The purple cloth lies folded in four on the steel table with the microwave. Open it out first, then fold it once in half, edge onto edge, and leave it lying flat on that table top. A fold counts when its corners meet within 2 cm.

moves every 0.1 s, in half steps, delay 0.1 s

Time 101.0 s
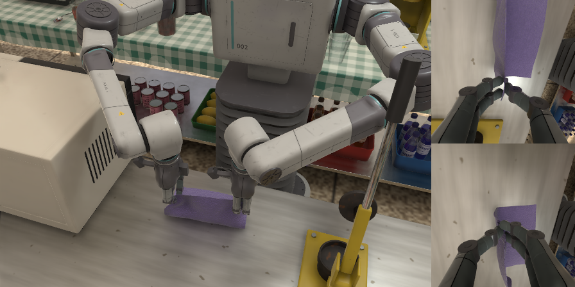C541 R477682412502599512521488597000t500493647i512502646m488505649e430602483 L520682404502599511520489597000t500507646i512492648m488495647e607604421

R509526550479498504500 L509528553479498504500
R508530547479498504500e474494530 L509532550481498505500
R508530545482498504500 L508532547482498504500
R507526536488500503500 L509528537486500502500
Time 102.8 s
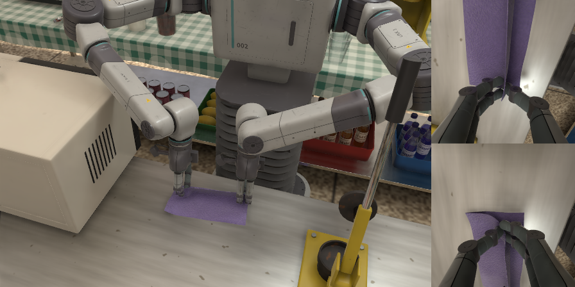C541 R480697429498599487519513597000t500493647i512502647m488505649e418601496 L523697422497599486518514597000t500507647i512493648m488495647e611604421

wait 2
Rt500512494i500495497m500490495 L502498501t500488494i500510495m500507496
Rt500500497i500505499m500501497 Lt500499497i500500497m500497498
Rt500487498i500516500m500514498 Lt500512499i500489499m500486500
Rt500483499i500519500m500518498 Lt500516499i500485499m500483500
Rt500482500i500517500m500518499 Lt500516500i500485500m500484501
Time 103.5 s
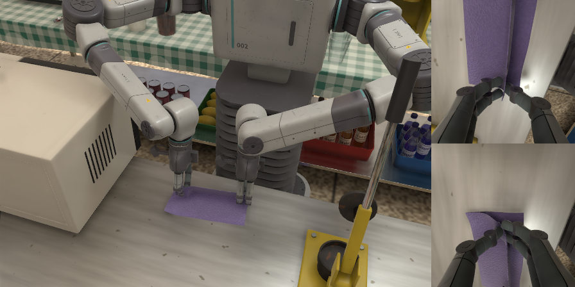C541 R480697429498599487519513597000t500491645i512507646m488507647e418602496 L523698422497599486519514597001t500510645i512490646m488491646e611604421

Rt500491500i500510500m500510500 Lt500509500i500491500m500491500
Rt500497500i500504500m500504500 Lt500503500i500497500m500497500
hold
hold
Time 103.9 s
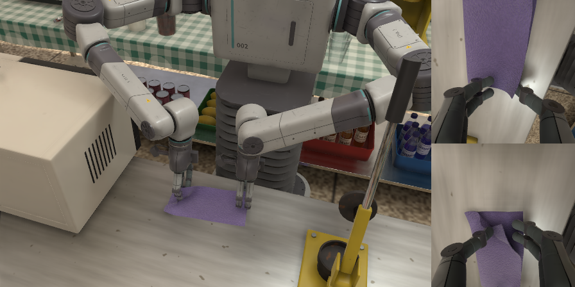C541 R480698429498599487519513597031t500475645i512523646m488523646e418602496 L523698422497599486518514597030t500524645i512477646m488477647e611604421

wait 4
R501482508t500494500i500507500m500507500 L503482510t500506500i500494500m500494500
R503466515 L505468517t500507500i500493500m500493500
R504456518t500494500 L506456518t500506500
R501456518 L507454513
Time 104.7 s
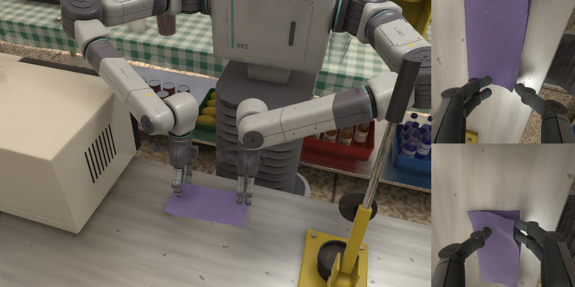C541 R480693431498599487519514597041t500471645i512529646m488529646e417600497 L523694423497599486519514597040t500530645i512472647m488472647e612602421

R493440512 L512438504
R485424506e487468523 L518424496
R482410506e487462526 L522410492e532456508
R481410505 L523412490
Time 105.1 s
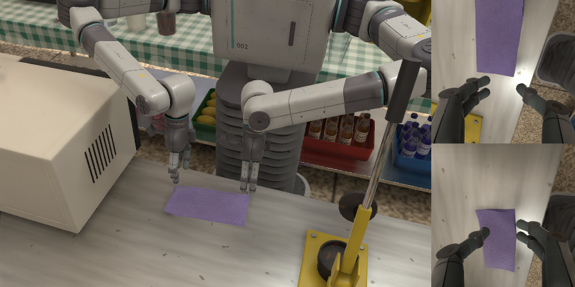C541 R478680433498599486519514597044t500469645i512530646m488530646e414595502 L526680424497599486518514597044t500531645i512470647m488470647e617597422

R486424504 L519424492
R488444503 L515444494
R493470502 L508470499
hold
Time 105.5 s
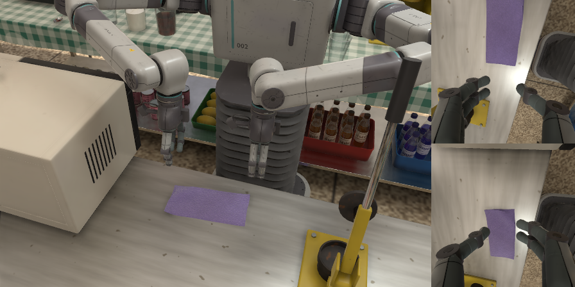C541 R475666434498599486519514597044t500469645i512530646m488530646e412589507 L530667422497599486518514597044t500531645i512470647m488470647e623590424

R502498501
hold
hold
hold
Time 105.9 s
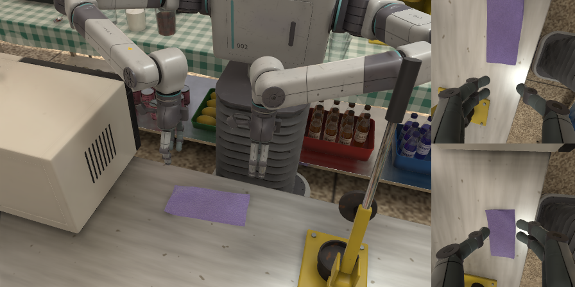C541 R475666434498599487519513597044t500469645i512530646m488530646e412589507 L530666422497599486518514597044t500531645i512470647m488470647e623589424

hold
L502498501
hold
hold
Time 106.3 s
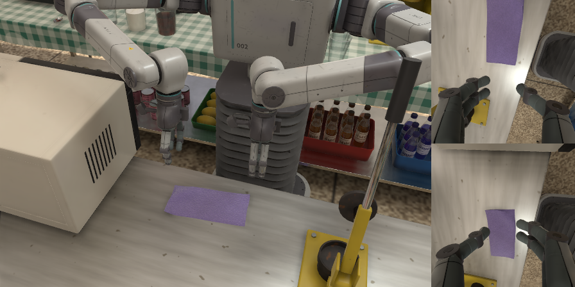C541 R475666434498599487519513597044t500469645i512530646m488530646e412589507 L530666422497599486519514597044t500531645i512470647m488470647e623589424

hold
hold
hold
hold
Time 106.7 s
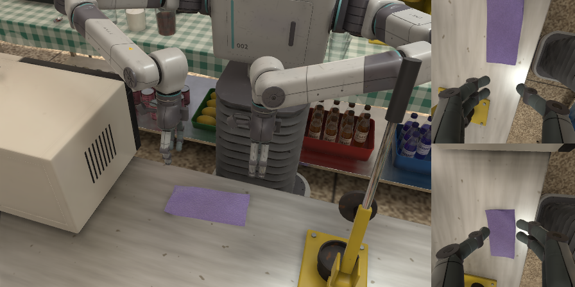C541 R475666434498599487519513597044t500469645i512530646m488530646e412589507 L530666422497599486519514597044t500531645i512470647m488470647e623589424

done
